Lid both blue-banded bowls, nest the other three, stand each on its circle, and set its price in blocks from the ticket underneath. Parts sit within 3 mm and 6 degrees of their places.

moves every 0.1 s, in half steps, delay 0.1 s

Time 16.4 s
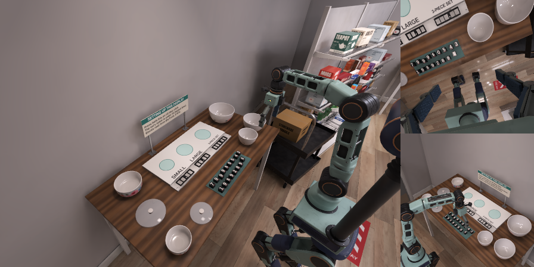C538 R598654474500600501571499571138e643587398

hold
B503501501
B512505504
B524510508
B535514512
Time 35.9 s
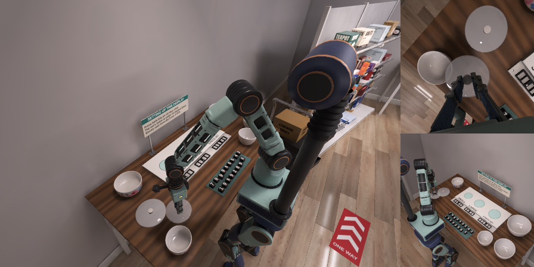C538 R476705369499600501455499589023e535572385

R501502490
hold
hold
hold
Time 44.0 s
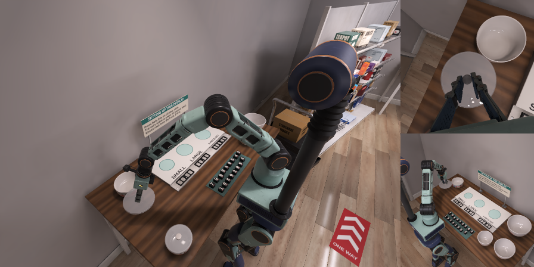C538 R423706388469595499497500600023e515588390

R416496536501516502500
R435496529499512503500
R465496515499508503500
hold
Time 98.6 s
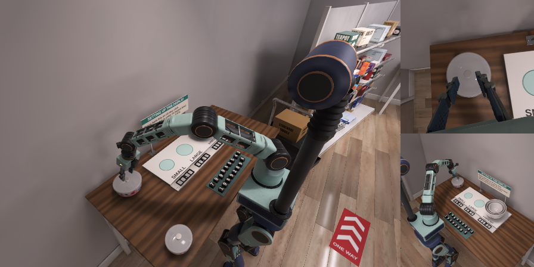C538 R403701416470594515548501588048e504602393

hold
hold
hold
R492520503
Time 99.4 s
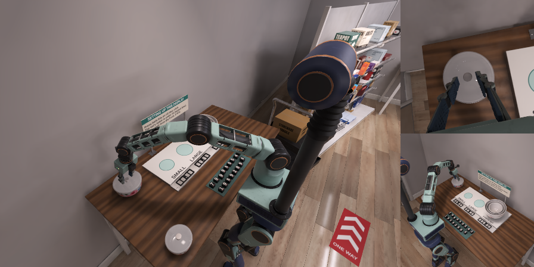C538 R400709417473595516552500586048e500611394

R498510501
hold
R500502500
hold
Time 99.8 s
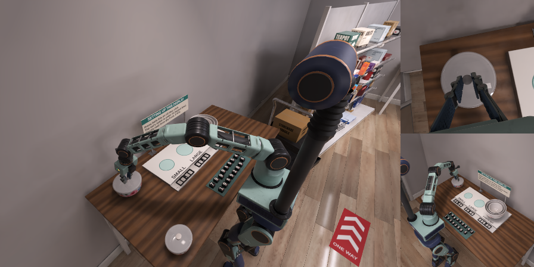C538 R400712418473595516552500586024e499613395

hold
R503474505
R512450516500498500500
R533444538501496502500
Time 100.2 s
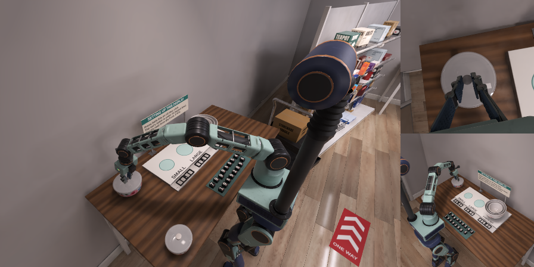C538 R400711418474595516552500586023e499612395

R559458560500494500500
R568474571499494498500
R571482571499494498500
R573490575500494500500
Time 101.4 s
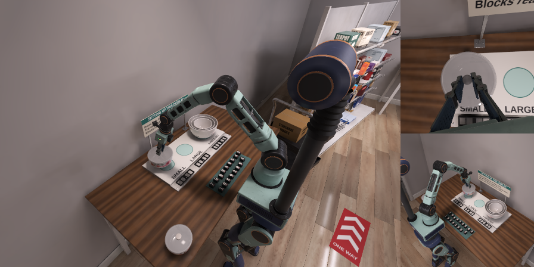C538 R443700463471595512538500592023e525581422

R573496575500494500500
R575494573500494500500
R573496575502494499500
R571496571502494499500
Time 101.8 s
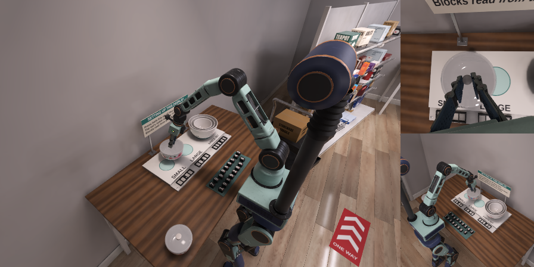C538 R459699479471595511533500594023e535578433

R569498568500494500500
R557506556500496500500
R535514537500498500500
R516510518
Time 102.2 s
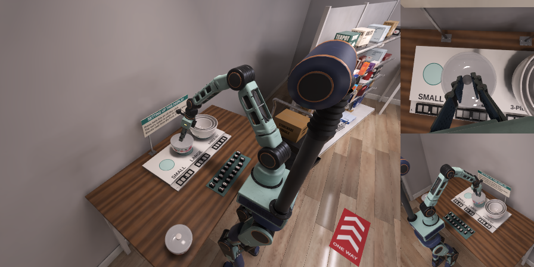C538 R473700494470595510529500596023e544578442

hold
R502498499
hold
R500498500500498500500
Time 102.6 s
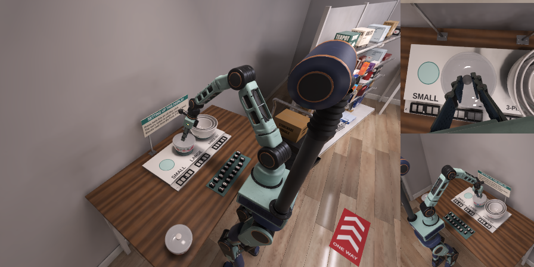C538 R475701496470595510529499596023e544578444

R500500500
R500512500
R500524500
R500524500
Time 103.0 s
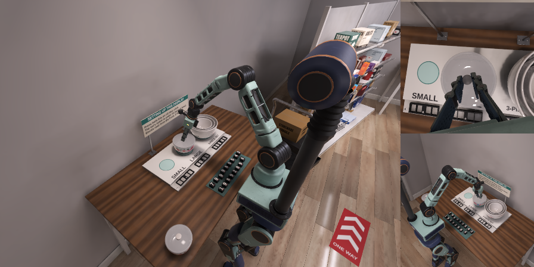C538 R475703496470595509528499596023e544579445

R500516500
R501508497
R499504498500500500522
hold
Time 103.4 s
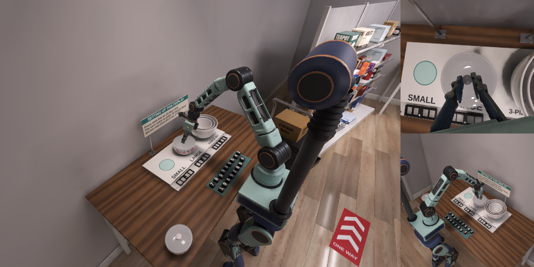C538 R475707496470595510528499596023e543581446

R500506500
hold
hold
hold
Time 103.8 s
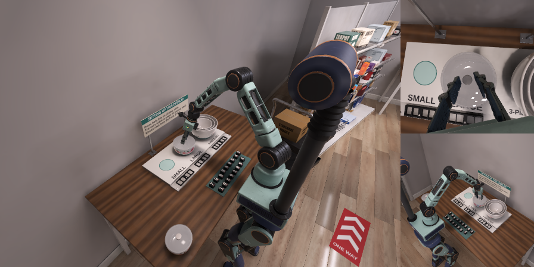C538 R475707496470595510528499596044e543581447

R508476497
R514448489500498500506
R512450459499484503500
R504472427499470503510e529470475
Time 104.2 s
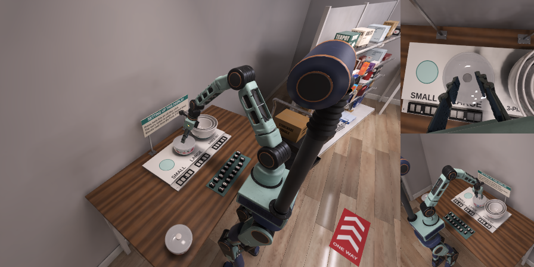C538 R476701496470595509528499596048e546578444

R499494416499464503500e523478481
R496502408499462506507e522484491
R498506407499464506500
R498508400498462504508
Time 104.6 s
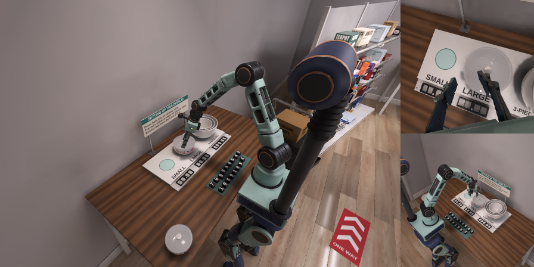C538 R477698478466594501503500600064e552572440

R498508395496464505500
R497508393496468505509
R498508392496470505500
R496510389497472507508
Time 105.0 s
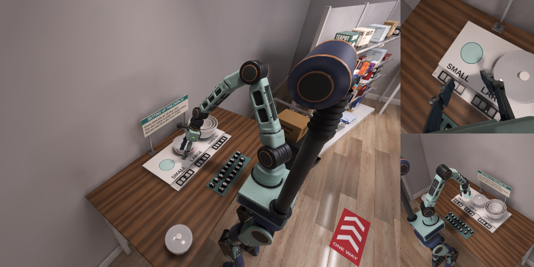C538 R476700455464593491476500597077e555570438

R497510391497476507500
R497508391496480505509
R497508391496484505500
R496508389496490505509
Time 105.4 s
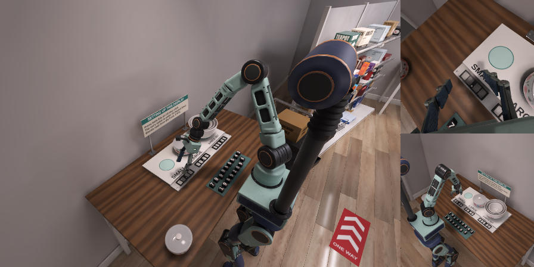C538 R476702431462591482458500591091e555569436

R498508392496496505500
R498508392496498505508
R497508391496500505500
R496508389497504507509
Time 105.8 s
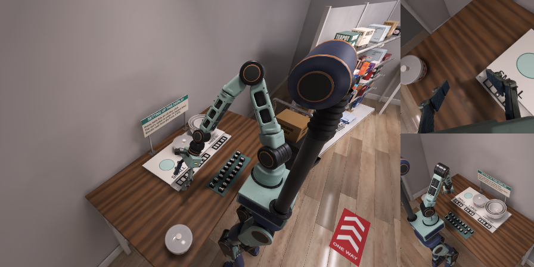C538 R475704407460589479454500589106e551569433

R497508393499508506500
R497508393499512506509
R497508393497514507500e451512453
R499508397497514507506e452516454
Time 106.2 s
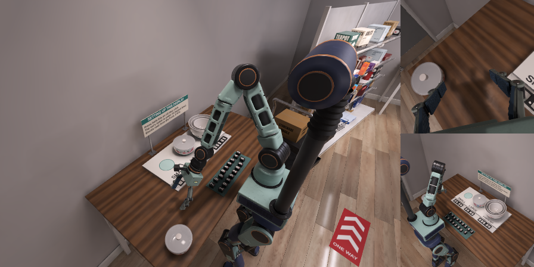C538 R475706382454587480459499591120e542570423

R498506411498512504500e458516456
R497504431499510503500
R498502463
R500500488498500501500
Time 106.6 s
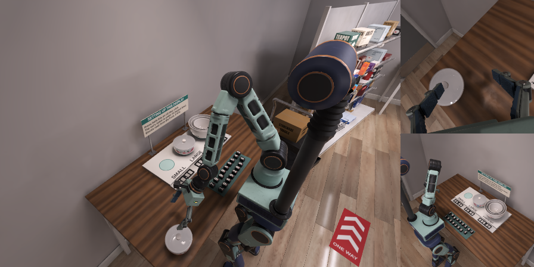C538 R474708362449585484469499595126e533573412

hold
hold
B499500500
B491498500
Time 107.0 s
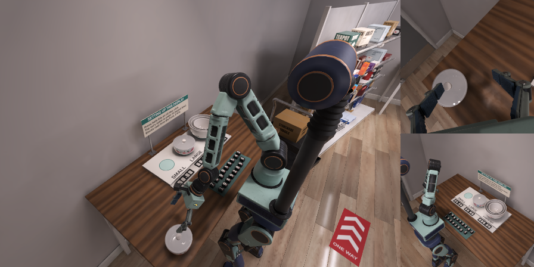C538 R474708361449584484469500595126e532573412

B476495500
B461492500
B452490500
B452490500
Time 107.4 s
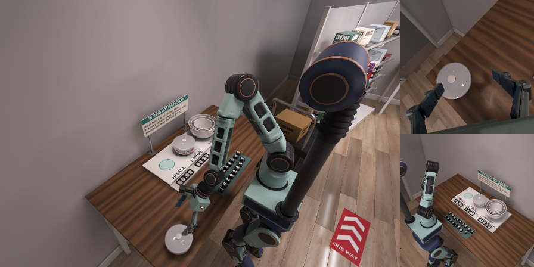C538 R483708357449585483469500595126e540573408

B460491500
B473494500
hold
hold
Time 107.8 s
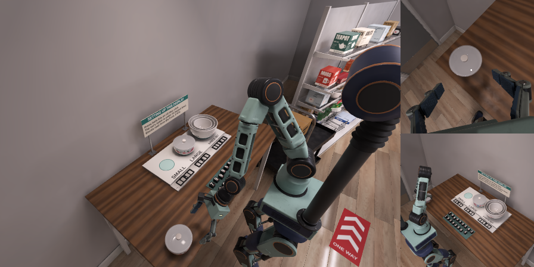C538 R500707350449584484469499595126e557573401

hold
hold
hold
hold
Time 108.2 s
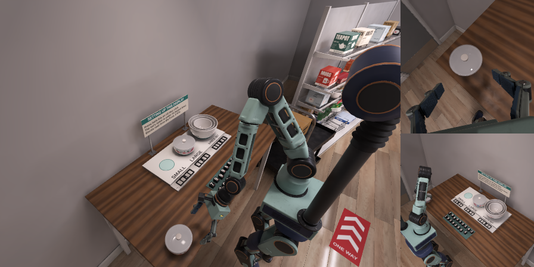C538 R499708350449584483469500595126e557573401

R499504503500498500500
R498520511500488500500
R494538520500478500500
R490546525500474500500
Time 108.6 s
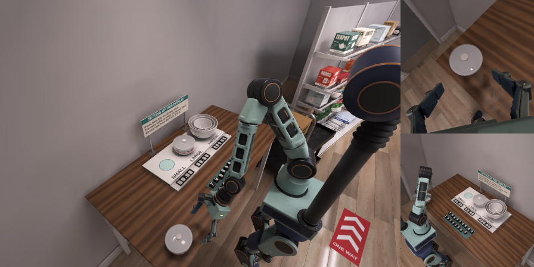C538 R499709351450584482465500594126e555575403

R492542521500476500500
R498524511500486500500
hold
hold
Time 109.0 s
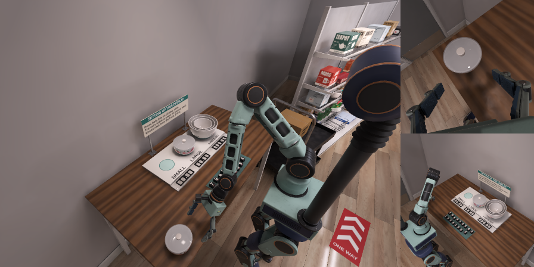C538 R497718355454585474450499587126e549583413

R500500500
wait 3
R498500501
hold
hold
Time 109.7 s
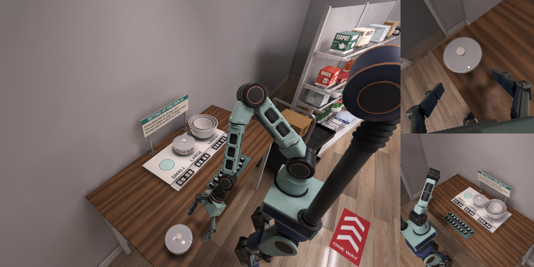C538 R497718355453585474451499587126e549583413

hold
R490522499495492508500
R480542498489486516500
R473550498485482521500
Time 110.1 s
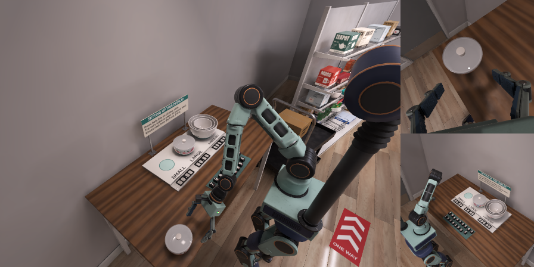C538 R496721355451582471447499585126e547587417

R470548493483482522500
R467538485487486517500
R464524480493492511500e484568531
R466510476496496505500
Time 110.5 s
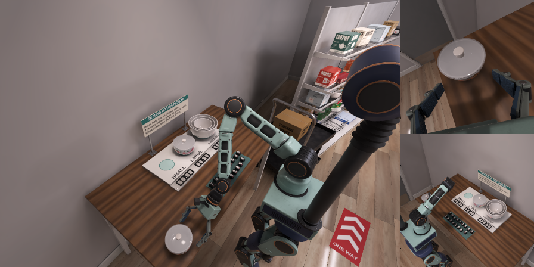C538 R489730353445572457438499578126e540611436

R472502478
R484500486
hold
hold
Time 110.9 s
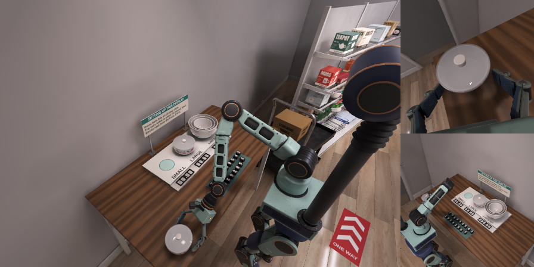C538 R484731349445571455437500578126e537615435

R500500500500500500477
hold
hold
hold
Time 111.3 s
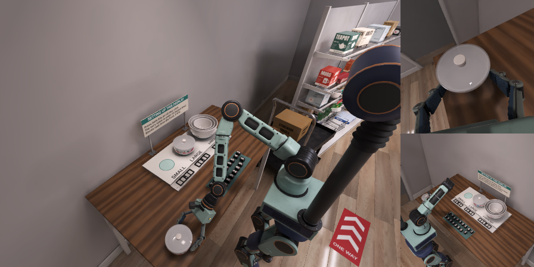C538 R484731349445571455437500578108e537615435

hold
hold
R495492496494500509500
R490484492486500519500
R486482490482500523500
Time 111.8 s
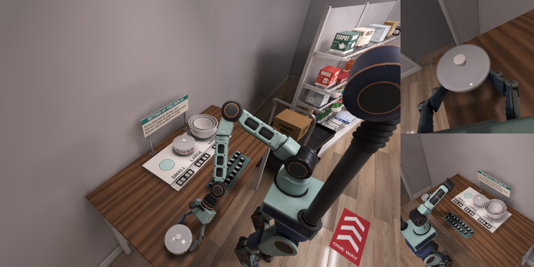C538 R484731349443568454437499578105e538617437

R483480487480500524500
R479480482480500524500
R479482482480500524500
R479484482482500523500e528602537
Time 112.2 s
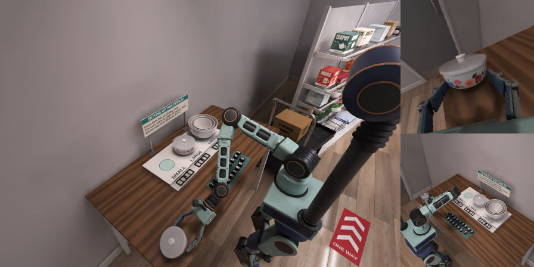C538 R480727346433550446437499578105e542635449

R483486487484500520500
R489490493491500513500
R496496498
hold
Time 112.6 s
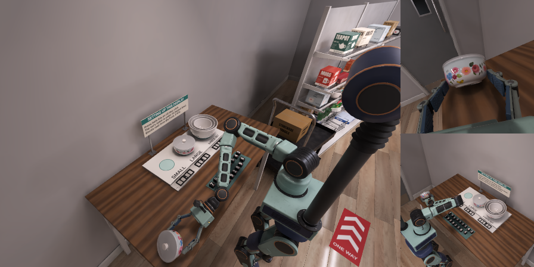C538 R476724343427534441437499578104e547652455

hold
hold
hold
R501502497
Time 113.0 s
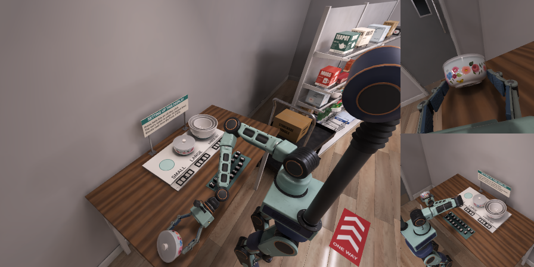C538 R476724343427534441437499578104e547652455

hold
hold
hold
R510506508506500491500
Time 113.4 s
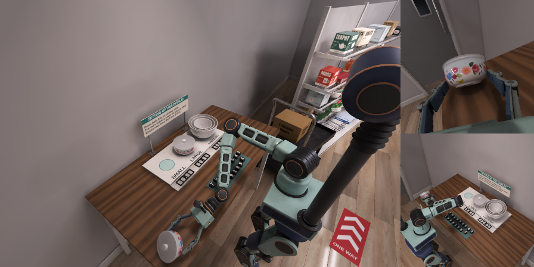C538 R476724342427534441437499578104e547653455

R519514514514500481500
R522516517517500478500
R522516517518500477500
R520518516520500476500
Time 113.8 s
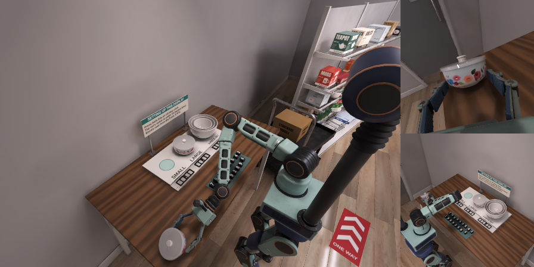C538 R480727346432549445437500578104e544640452

R517518513520500476500
R515518512518500477500
R511516510516500480500
R505508504510500489500
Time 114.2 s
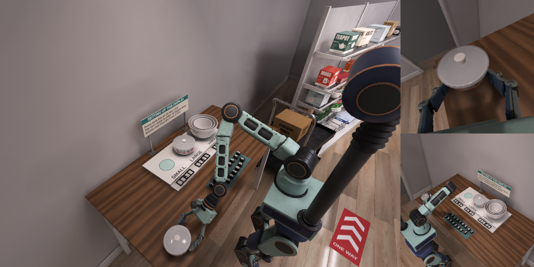C538 R484731349442567454437499578104e539621440

R501502502504500495522
hold
hold
R500500500
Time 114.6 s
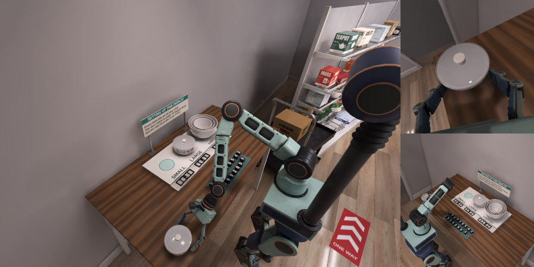C538 R484731349445571456437499578120e537615435

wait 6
R498498501
hold
hold
hold
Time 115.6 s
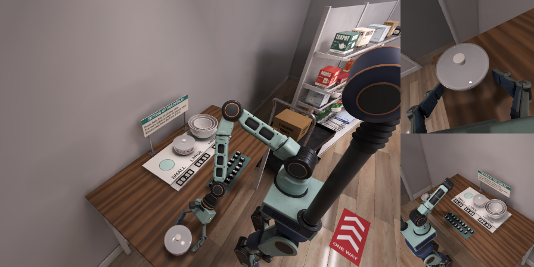C538 R484731349445571456437499578126e537615435

R521484518
R539464532502500499488e540460529
R530438526504504491500e543410489
R510426508509508480472e541366427
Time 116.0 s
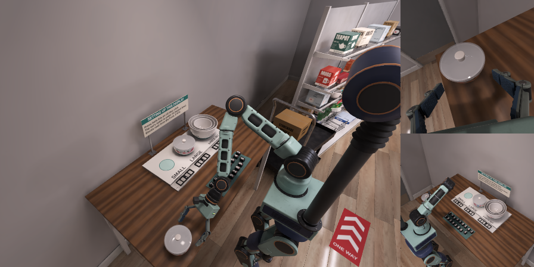C538 R489726354446572457438500578123e542610438

R493434488513512473500e536354366
R483448480514516470478e531374332
R482462478509516477500
R487478482507512484500
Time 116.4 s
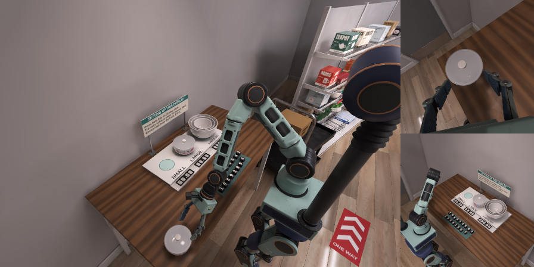C538 R487712352457584468446504584087e550583414

R489488490506512487500
R488490489507512489489
R491490489507514489500
R491488489507516489500e526490387
